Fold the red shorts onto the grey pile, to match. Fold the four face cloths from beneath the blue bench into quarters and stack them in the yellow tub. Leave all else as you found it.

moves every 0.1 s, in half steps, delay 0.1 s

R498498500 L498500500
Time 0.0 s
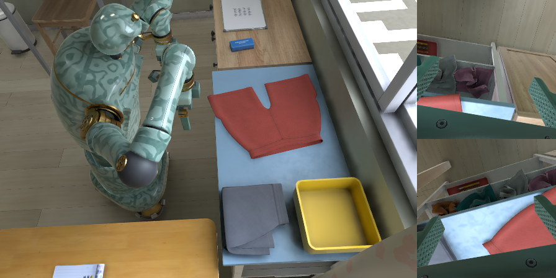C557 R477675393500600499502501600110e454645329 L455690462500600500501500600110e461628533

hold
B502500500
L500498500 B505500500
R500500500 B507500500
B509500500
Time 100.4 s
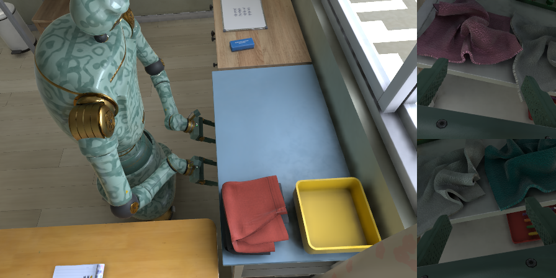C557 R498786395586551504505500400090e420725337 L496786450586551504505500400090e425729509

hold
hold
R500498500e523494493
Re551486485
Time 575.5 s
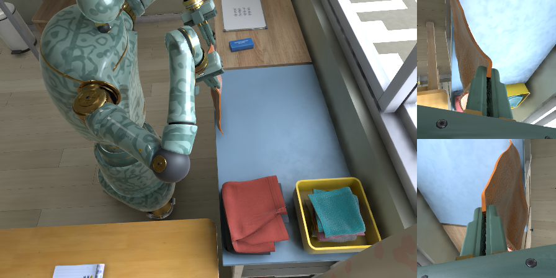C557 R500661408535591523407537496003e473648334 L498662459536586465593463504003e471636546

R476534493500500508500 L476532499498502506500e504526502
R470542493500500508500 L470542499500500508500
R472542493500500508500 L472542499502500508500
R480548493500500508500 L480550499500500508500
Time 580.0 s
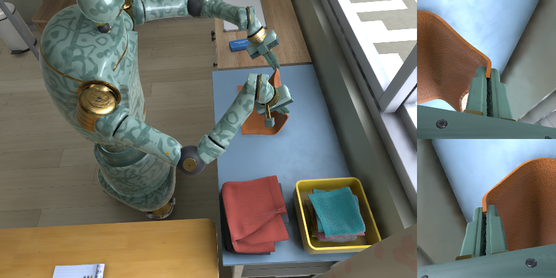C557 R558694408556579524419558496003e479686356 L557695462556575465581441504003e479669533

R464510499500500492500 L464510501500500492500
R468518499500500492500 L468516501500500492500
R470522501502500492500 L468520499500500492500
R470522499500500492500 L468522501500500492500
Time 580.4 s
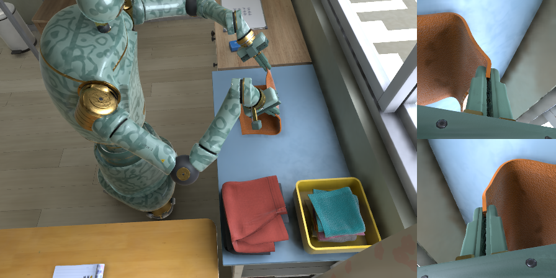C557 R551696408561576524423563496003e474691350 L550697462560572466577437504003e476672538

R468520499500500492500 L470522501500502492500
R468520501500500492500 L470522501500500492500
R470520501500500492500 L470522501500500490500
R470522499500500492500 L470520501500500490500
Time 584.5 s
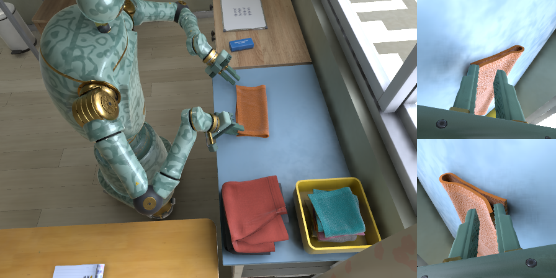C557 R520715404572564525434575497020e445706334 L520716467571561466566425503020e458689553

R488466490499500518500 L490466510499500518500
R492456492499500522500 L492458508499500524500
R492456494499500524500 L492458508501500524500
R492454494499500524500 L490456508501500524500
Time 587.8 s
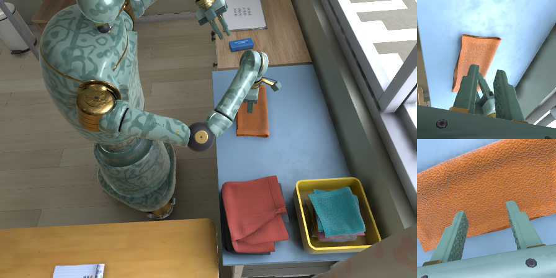C557 R532711429502600505484505401048e486680374 L510673483547584473588452504020e461651561

R508528512492482504500
R504522508e499502516
R500516502
R500512498500500498500
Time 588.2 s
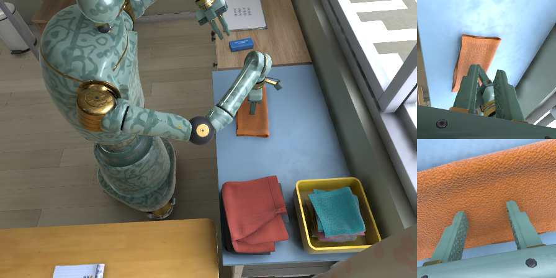C557 R533717432499600500496500400048e486682381 L510673483547584473588452504020e461651561

R498514500
R500514500
R498512500
R498508500
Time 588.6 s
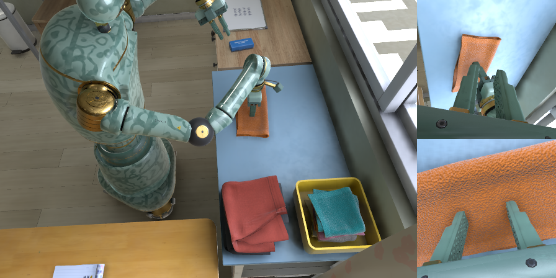C557 R533720432500600500496500400048e486683381 L510673483547584473588452504020e461651561

hold
hold
R498506500500500500492
hold
R498506500498500500492
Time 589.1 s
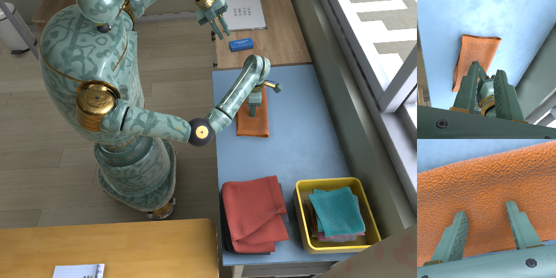C557 R533720432500600500496500400040e486684380 L510673483547584473588452504020e461652561

hold
R500506498500500502492
hold
R498506498500500500492
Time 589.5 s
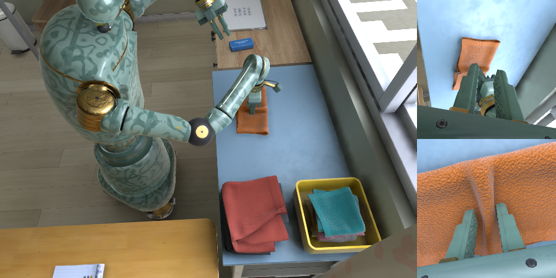C557 R533720432500600500496500400025e486684381 L510673483547584473588452504020e461652561

hold
R498506498498500500492
hold
R498506498500500502495
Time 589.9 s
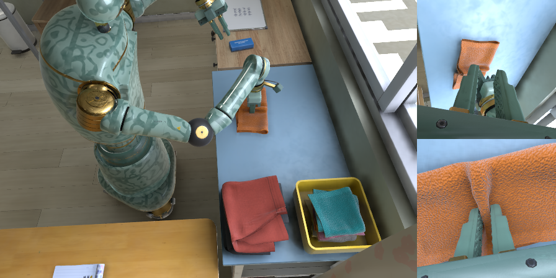C557 R533720432501600500496500400012e486684381 L510673483547584473588452504020e461652561

hold
hold
hold
R498506498500500500496
hold
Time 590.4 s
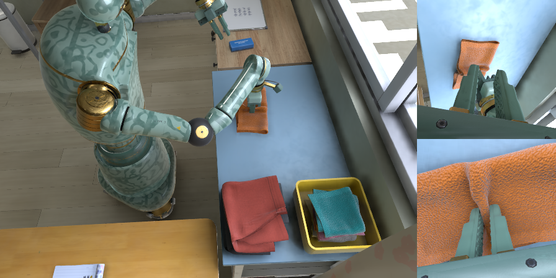C557 R533720432500600500496500400010e486684381 L510673483547584473588452504020e461652561

hold
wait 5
R498496498
R500486498
R500480500
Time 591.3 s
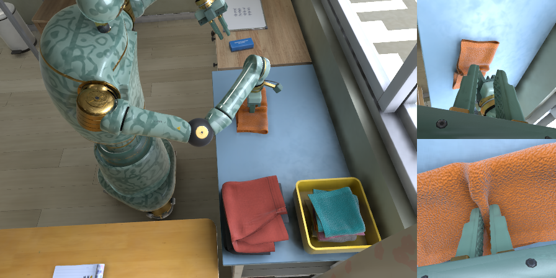C557 R533720432500600501496501400010e486683380 L510673483547584473588452504020e461652561

R498474500
R498460500 L498498500
R500444500
R500436500
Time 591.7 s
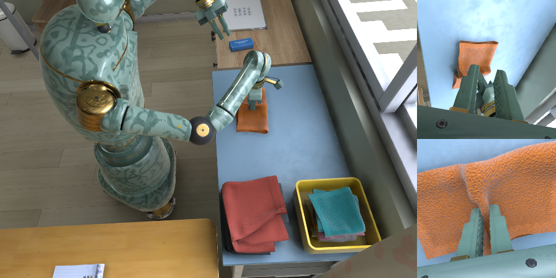C557 R533715432500600500496500400009e487680380 L510673483547584473588452504020e461651561

R500434498e514440493
R500434498e512434490
R500434500
R498436500
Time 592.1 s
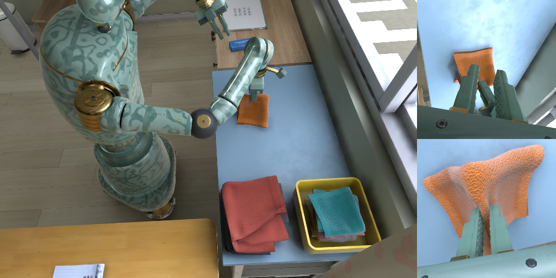C557 R533701432500600500496500400009e490668378 L510672483547584473588452504020e461651561

R500440500
R500462500
R498484500
R498498500
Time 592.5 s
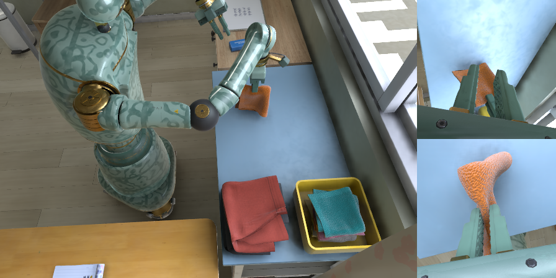C557 R533690432500600500496500400009e491658378 L510672483547584473588452504020e461651561

hold
hold
hold
hold
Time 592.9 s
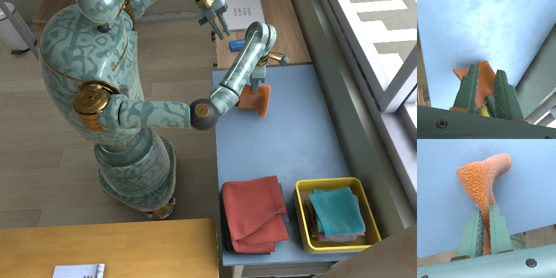C557 R533690432500600500496500400009e491658378 L510673483547584473588452504020e461651561

hold
hold
hold
hold
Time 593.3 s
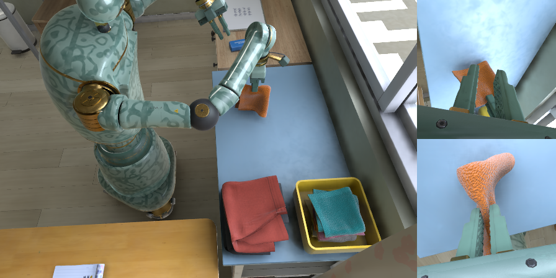C557 R533690432500600500496500400009e491658378 L510673483547584473588452504020e461651561

hold
hold
hold
hold
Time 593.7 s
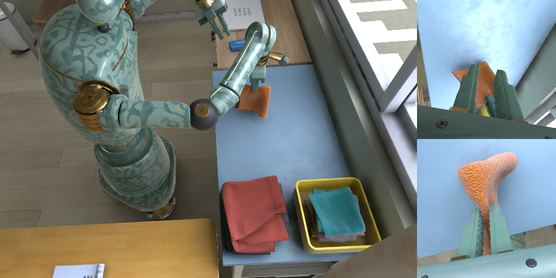C557 R533690432500600500496500400009e491658378 L510673483547584473588452504020e461651561

hold
hold
hold
hold
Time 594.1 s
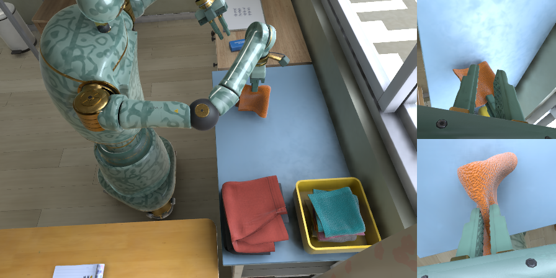C557 R533690432500600500496500400009e491658378 L510673483547584473588452504020e461651561

hold
hold
hold
hold
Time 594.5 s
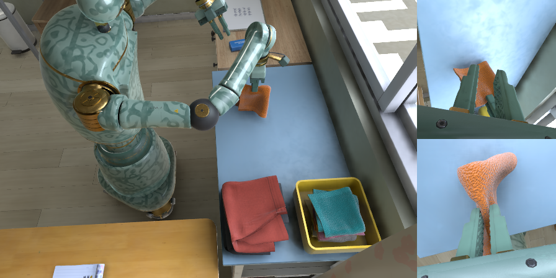C557 R533690432500600500496500400009e491658378 L510673483547584473588452504020e461651561

hold
hold
hold
hold
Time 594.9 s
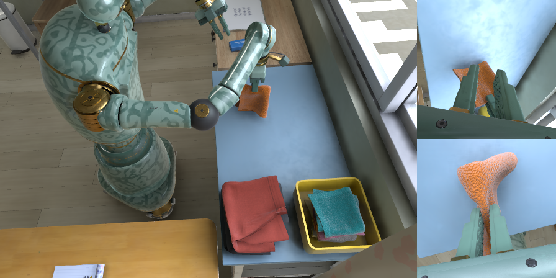C557 R533690432500600500496500400009e491658378 L510673483547584473588452504020e461651561

hold
hold
hold
hold
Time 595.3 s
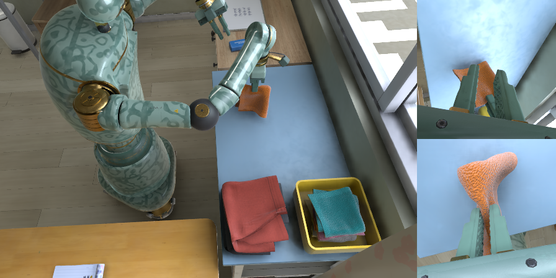C557 R533690432500600500496500400009e491658378 L510673483547584473588452504020e461651561

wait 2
R500490496500516500500
R500484492500530500500
R500480488500536498500
R501480486500536498500
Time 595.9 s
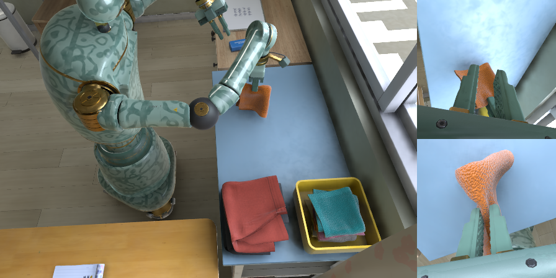C557 R534688431500600500483500401009e491656377 L510673483547584473588452504020e461651561

R498480488500536500500
R498480490500534500500
R500480488500534500500
R500480488500536500496
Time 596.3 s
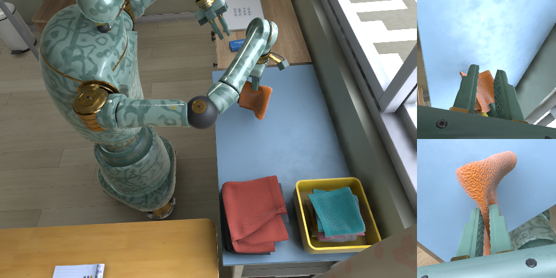C557 R534684428500600500459500409009e490651375 L510673483547584473588452504020e461651561

R500480488498536500500
R498480490500536500500
R500478488500536500500
R500480488500536500500
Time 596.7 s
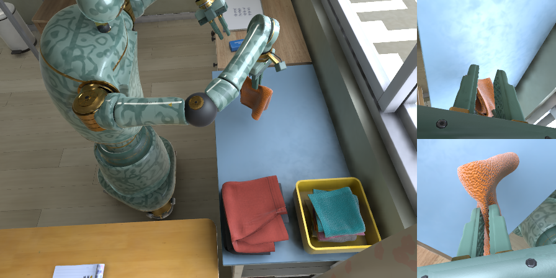C557 R534681426500600500437500422008e490646373 L510673483547584473588452504020e461651561

R500480488500536500500
R498480488500534498497
R498480488500534498497
R500480490500536500497
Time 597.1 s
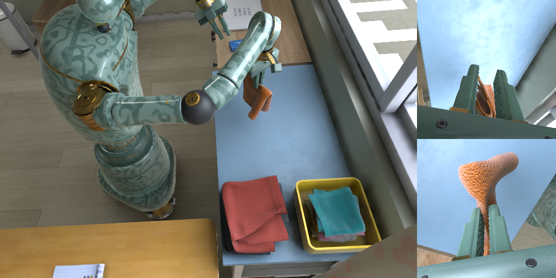C557 R534677424500600500420500440008e489641371 L510673483547584473588452504020e461651561

R500484488500536500497
R500486488500536500500
R501488486500536500497
R500486488500538500500
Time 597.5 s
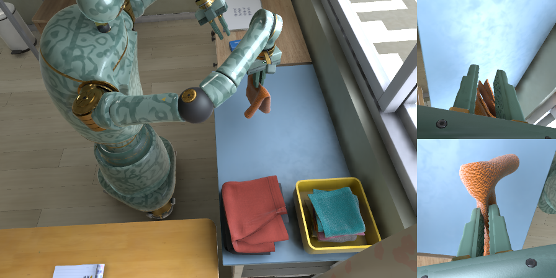C557 R534674421500600500407500463008e488637369 L510673483547584473588452504020e461651561

R498488488500538500500
R500488488500536500500
R500488488500536500500
R500488488500536500500
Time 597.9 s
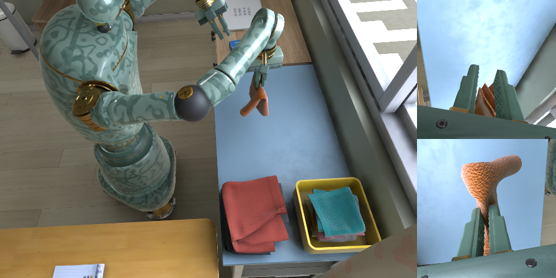C557 R535672419500600500401500489008e486634368 L510673483547584473588452504020e461651561

R500488488500536498500
R500488488498536500497
R498486488500536500500
R498488488500538500500
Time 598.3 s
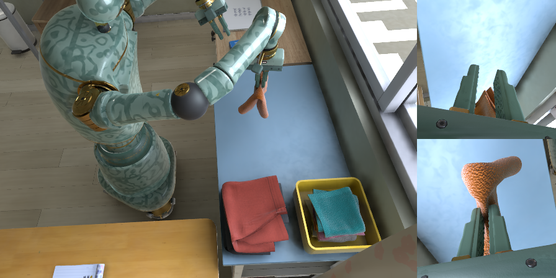C557 R535670416500600500401500515008e485630367 L510673483547584473588452504020e461651561

R500488488500538498500
R500488488500536500500
R500488488500536500500
R501488486500538500500
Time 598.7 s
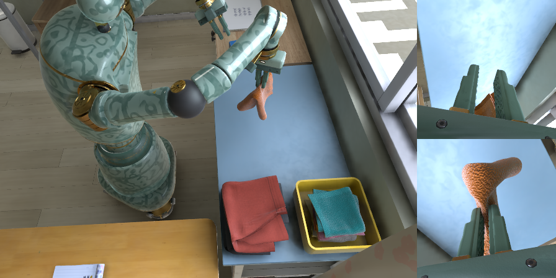C557 R535667414500600500408500540008e484627366 L510673483547584473588452504020e461651561

R501490486498538498500
R500490488496536498500
R500492488496536498500
R500492488496538498500
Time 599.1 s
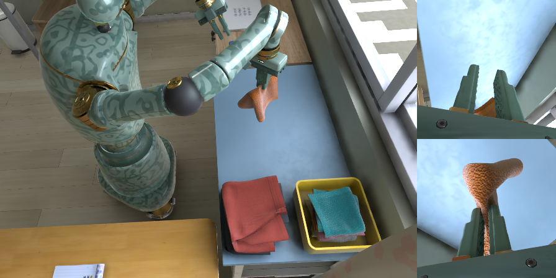C557 R536666411500600498422501562008e482624365 L510673483547584473588452504020e461651561

R498494488496538498500
R498494488496538498500
R500492488496538496500
R500492488496538496500
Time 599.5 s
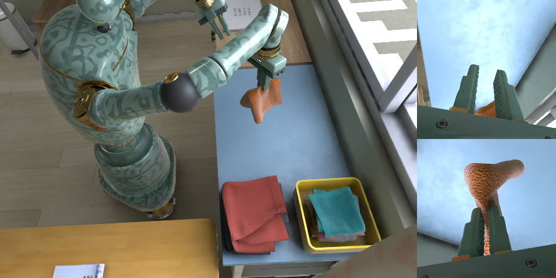C557 R536665409501600496442504581008e481621365 L510673483547584473588452504020e461651561

R498492488496538498500
R498494488498538498500
R500492488498538498500
R500492488496538498500
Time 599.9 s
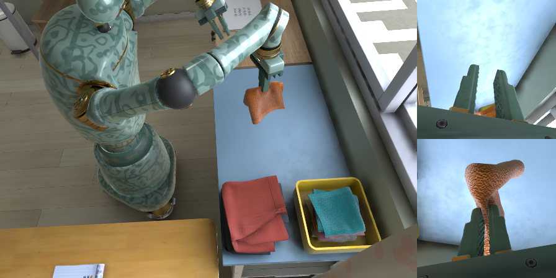C557 R536664406501600493466507594008e479618365 L510673483547584473588452504020e461651561

R498494488496538498500
R498494490496534498500e500496504
R498494492498522498500
hold
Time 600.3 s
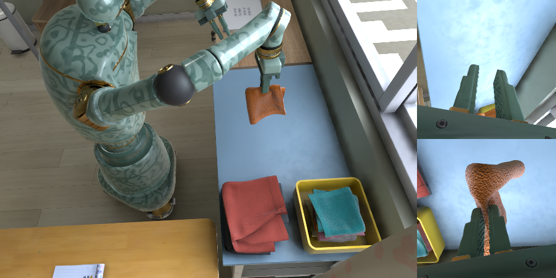C557 R536663404500600490490510599008e478616366 L510672483547584473588452504020e461651561

hold
hold
hold
hold
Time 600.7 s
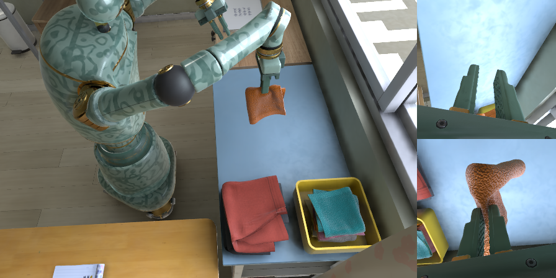C557 R536662404500600490492510599008e478616366 L510673483547584473588452504020e461651561

hold
B502498500
B505496500
B508493499
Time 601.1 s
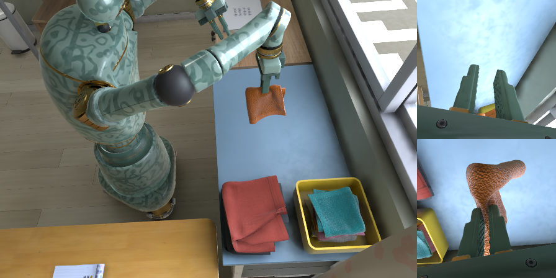C557 R537662403500600490492510599008e479616366 L510672483547584473588452504020e461651561

R502500498500502500500 B509492499
B511490499
B513488499
R498500500 B515487498
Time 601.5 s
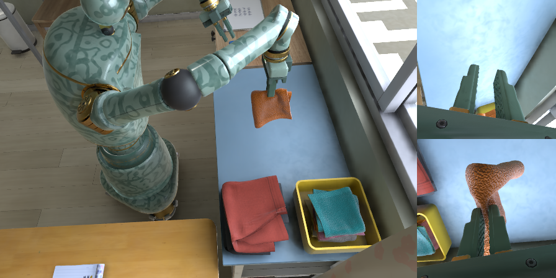C557 R541662399500600490493510599008e482616363 L515672479547584472588452504020e465651558

B517485498
B518484498
B519483499
B520482498
